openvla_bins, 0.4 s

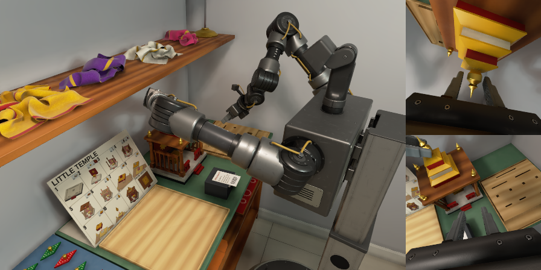R 109 -73 1252, -49 45 74, 64 -39 66, 34. L -132 -115 1299, 30 11 95, -93 -18 32, 43. Base. Camera 884, 0 -86 -51

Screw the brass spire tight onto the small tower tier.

128 128 128 128 128 128 79 128 128 128 128 77 98 99 128 128 128
